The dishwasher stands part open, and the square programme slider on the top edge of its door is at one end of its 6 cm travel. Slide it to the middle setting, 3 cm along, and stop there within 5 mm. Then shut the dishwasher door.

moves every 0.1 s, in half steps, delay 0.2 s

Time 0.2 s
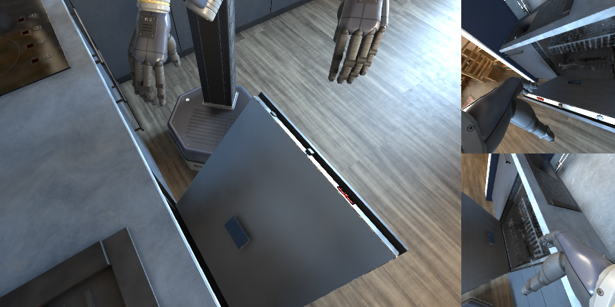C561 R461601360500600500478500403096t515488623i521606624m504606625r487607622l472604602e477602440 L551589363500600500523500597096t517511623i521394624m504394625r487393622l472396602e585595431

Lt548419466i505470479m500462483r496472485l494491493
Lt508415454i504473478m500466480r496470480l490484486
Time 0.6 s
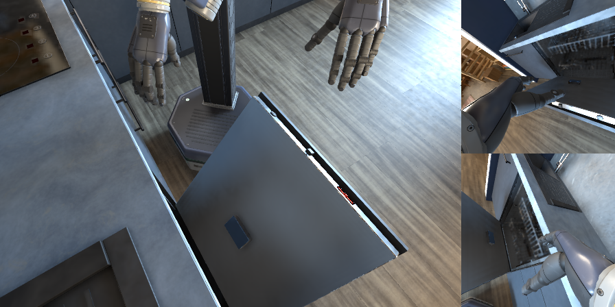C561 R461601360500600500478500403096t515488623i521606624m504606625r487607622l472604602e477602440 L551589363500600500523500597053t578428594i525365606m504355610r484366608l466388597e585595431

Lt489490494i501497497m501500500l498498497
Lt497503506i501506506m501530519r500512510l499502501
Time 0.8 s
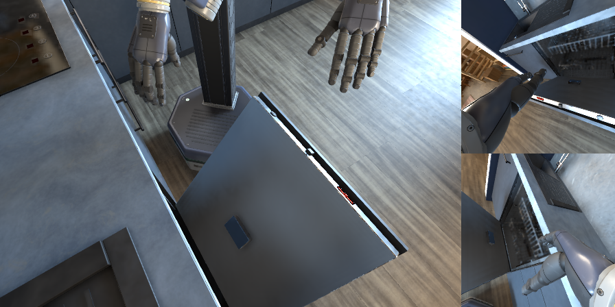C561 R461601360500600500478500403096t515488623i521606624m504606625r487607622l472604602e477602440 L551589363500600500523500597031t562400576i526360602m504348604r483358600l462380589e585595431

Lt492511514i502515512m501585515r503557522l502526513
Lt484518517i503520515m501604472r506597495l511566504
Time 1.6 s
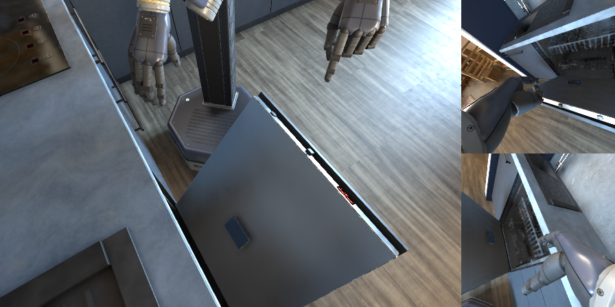C561 R461601360500600500478500403096t515488623i521606624m504606625r487607622l472604602e477602440 L551589363500600500523500597000t533421596i529390621m506461567r490463560l478463556e585595431

L514520502496508502500
L530542499495516503500r500500499
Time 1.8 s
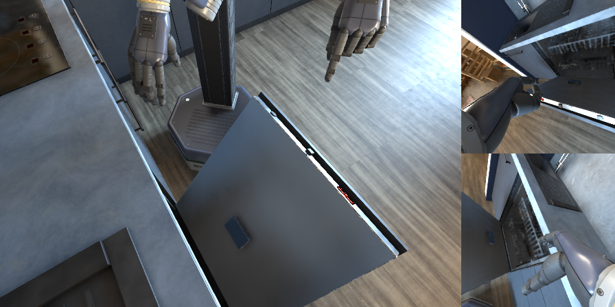C561 R461601360500600500478500403096t515488623i521606624m504606625r487607622l472604602e477602440 L552590363500600499524501597000t533421595i528390621m506460564r490463559l478462555e585596432

L544564495490524505500
L552578492488528505500
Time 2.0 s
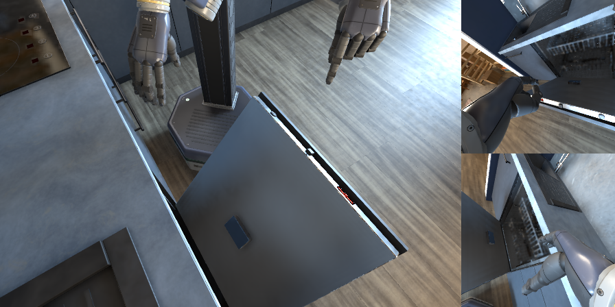C561 R461601360500600500478500403096t515488623i521606624m504606625r487607622l472604602e477602440 L555594362498600498529503596000t533422595i528390621m506460564r490463559l478462555e582602434

L553582490486532504500e444578513
R497500503 L549584489485532505500e444568497
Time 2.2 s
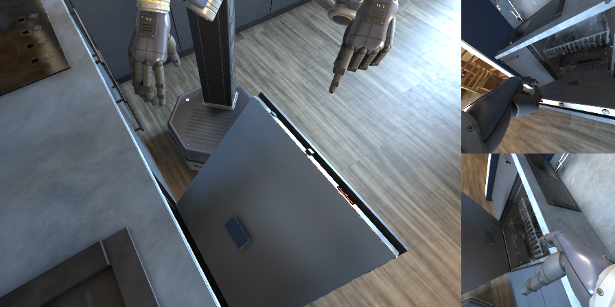C561 R461601360500600500478500403096t515488623i521606624m504606625r487607622l472604602e477602440 L561603361495600494539508592000t533422595i528390621m506460564r490463559l478462555e577611438

L544586485485532505500e450554488
L538586483486532504500e462536486
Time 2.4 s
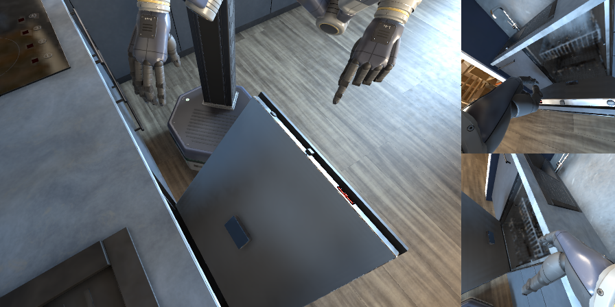C561 R461601360500600500477500403096t515488623i521606624m504606625r487607622l472604602e477602440 L566612359492599489550514586000t533422595i528390621m506460564r490463559l478462555e571619438

L534586482486532504500e479520487
L530588478486532504500e492508488
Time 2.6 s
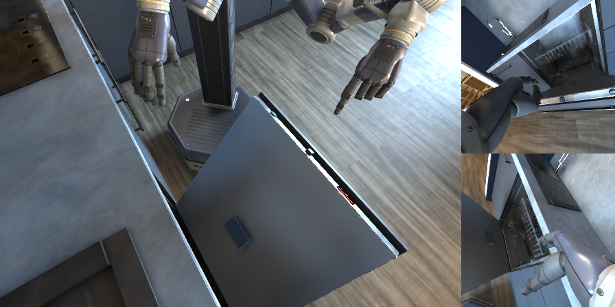C561 R461601360500600500478500403096t515488623i521606624m504606625r487607622l472604602e477602440 L571622357488598485560520578000t533422595i528390621m506460564r490463559l478462555e566623436

L522588474486532504500
L512586471486530504500
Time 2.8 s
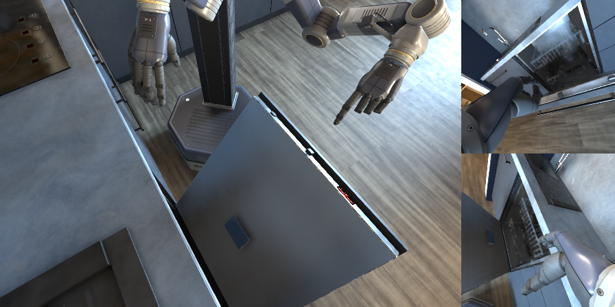C561 R461601360500600500478500403096t515488623i521606624m504606625r487607622l472604602e477602440 L574632354483597482568525569000t533422595i528390621m506460564r490463559l478462555e565624435

L502586467486530504500
L492578467487524502500
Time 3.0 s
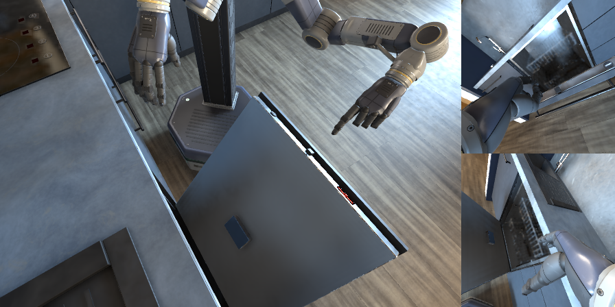C561 R461601360500600500478500403096t515488623i521606624m504606625r487607622l472604602e477602440 L575642351479595479575530559000t533422595i528390621m506460564r490463559l478462555e565624432

L484564473492516501500
L480546483497508500500
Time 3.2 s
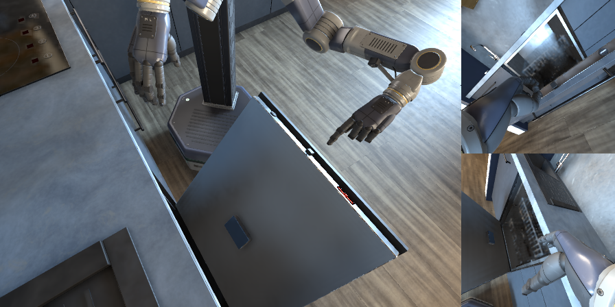C561 R461601360500600500478500403096t515488623i521606624m504606625r487607622l472604602e477602440 L575651347475594477580534550000t533422595i528390621m506460564r490463559l478462555e565623428

L484526491
L490512496
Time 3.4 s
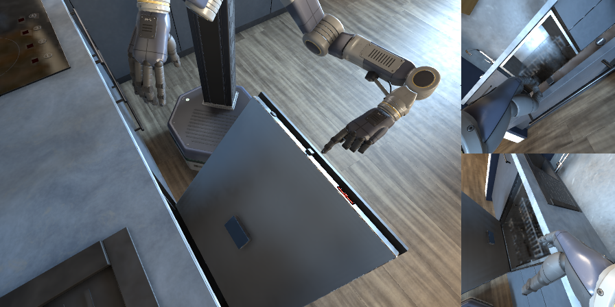C561 R461601360500600500478500403096t515488623i521606624m504606625r487607622l472604602e477602440 L572657344474594477582535546000t533422595i528390621m506460564r490463559l478462555e564624426

hold
hold
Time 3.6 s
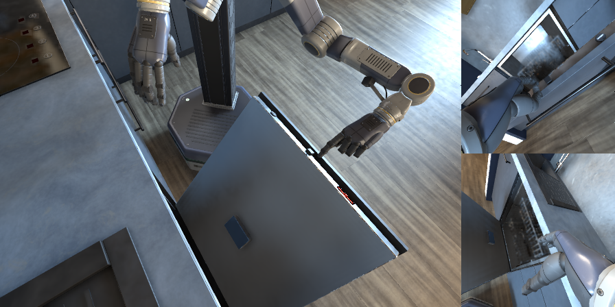C561 R461601360500600500478500403096t515488623i521606624m504606625r487607622l472604602e477602440 L571659344474594477582534546000t533422595i528390621m506460564r490463559l478462555e563624425

hold
L499498502
hold
L497496503
hold
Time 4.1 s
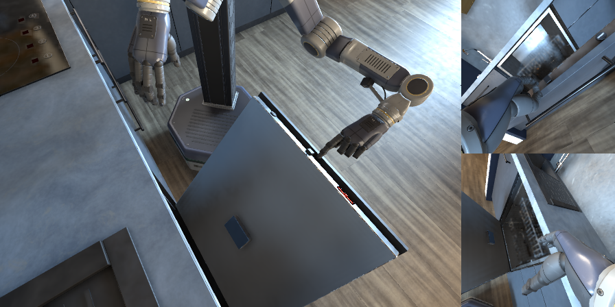C561 R461601360500600500478500403096t515488623i521606624m504606625r487607622l472604602e477602440 L571659344474594477582534547000t533422595i528390621m506460564r490463559l478462555e563624425

hold
L499498502
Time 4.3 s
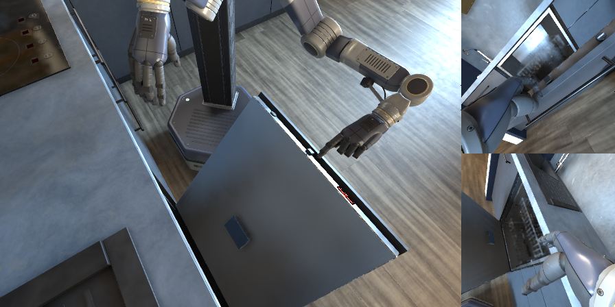C561 R461601360500600500478500403096t515488623i521606624m504606625r487607622l472604602e477602440 L571659344474594477582534547000t533422595i528390621m506460564r490463559l478462555e563625425

L496504502
L492510503
L488512508
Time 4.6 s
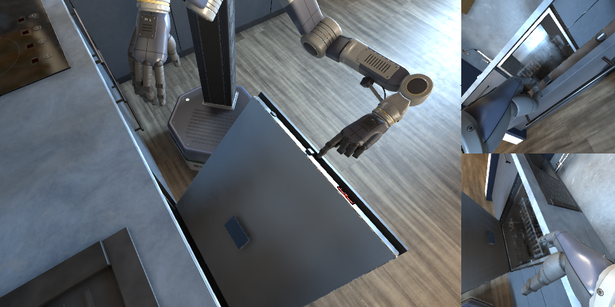C561 R461601360500600500478500403096t515488623i521606624m504606625r487607622l472604602e477602440 L571659344474594477582534547000t533422595i528390621m506460564r490463559l478462555e563625425

L487510512e494506513
L488506516
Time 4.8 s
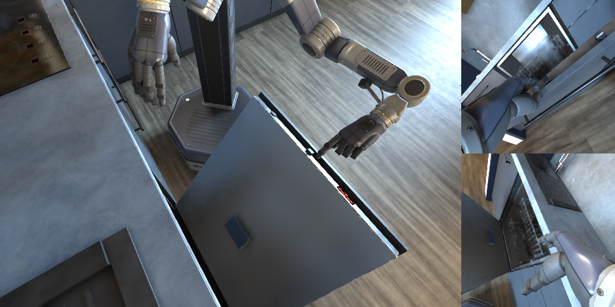C561 R461601360500600500478500403096t515488623i521606624m504606625r487607622l472604602e477602440 L570661344474594477582534547000t533422595i528390621m506460564r490463559l478462555e562626426

L489500519
L487498521
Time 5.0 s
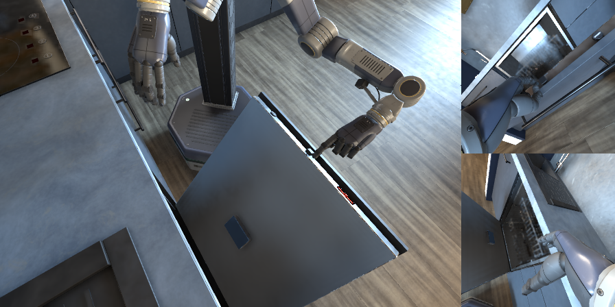C561 R461601360500600500478500403096t515488623i521606624m504606625r487607622l472604602e477602440 L569662346474594477582534547000t533422595i528390621m506460564r490463559l478462555e561627428

L486500522i501500500
L487498521
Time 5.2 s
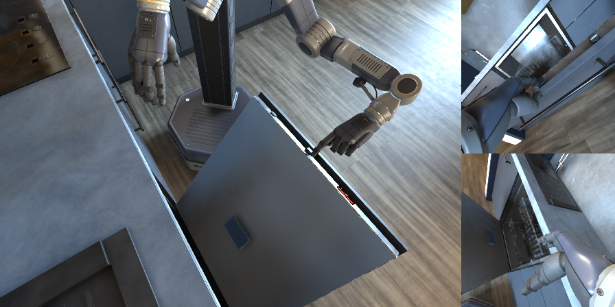C561 R461601360500600500478500403096t515488623i521606624m504606625r487607622l472604602e477602440 L567662348474594476581534547000t533422595i528390621m506460564r490463559l478462555e560628430

L487498518
L490498515i502500500
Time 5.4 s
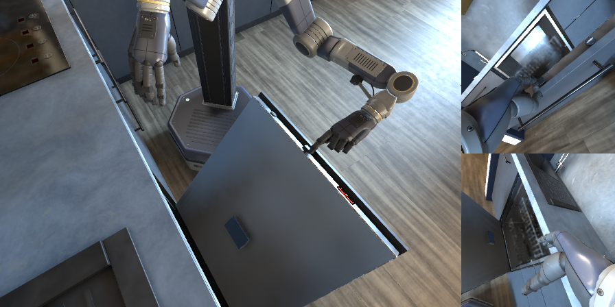C561 R461601360500600500478500403096t515488623i521606624m504606625r487607622l472604602e477602440 L566662350474594477581534547000t533422595i528390621m506460564r490463559l478462555e558629431

L492498512i502500500
L495498509
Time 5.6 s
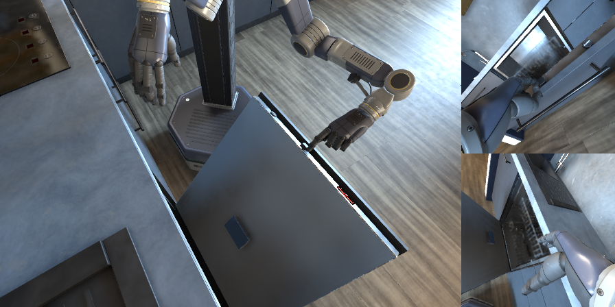C561 R461601360500600500478500403096t515488623i521606624m504606625r487607622l472604602e477602440 L565662351474594476581534547000t533422595i528390621m506460564r490463559l478462555e557630433

hold
hold
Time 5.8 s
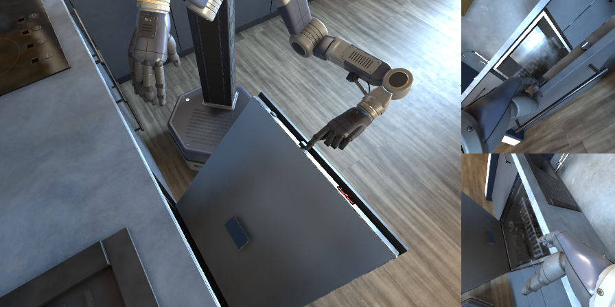C561 R461601360500600500478500403096t515488623i521606624m504606625r487607622l472604602e477602440 L565662352474594477581534547000t533422595i529390621m506460564r490463559l478462555e556631433

hold
L508488507
L519478511
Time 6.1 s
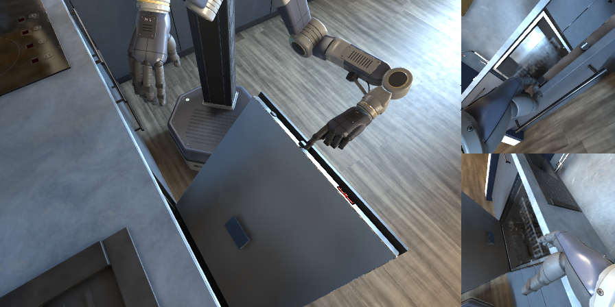C561 R461601360500600500478500403096t515488623i521606624m504606625r487607622l472604602e477602440 L565662352474594477581534547000t533422595i529390621m506460564r490463559l478462555e556631433

L532482517495498503500
L539498523492496509500i499500500
